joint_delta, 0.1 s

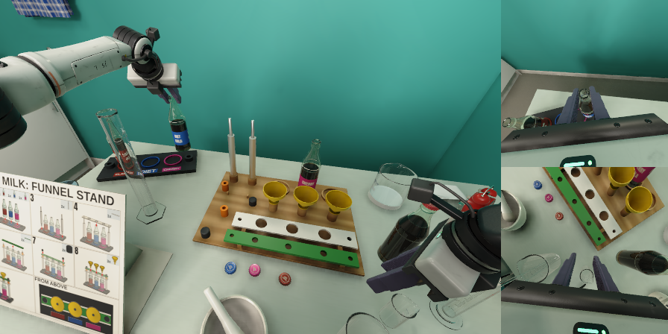R joints 118 60 -120 131 91 -63 21, 385 -189 121, 18 20 -96, 74 -67 0, 42. L joints 104 34 -103 43 -98 54 -152, 787 424 269, 68 18 -71, 25 -97 -1, 26. Torso joints 391. Base. Head 12 38. Camera 155 18 523, 77 16 -62, 21 -98 0

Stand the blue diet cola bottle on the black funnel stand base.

R500501500501499500500500 L495551507509508490463490 B500500500
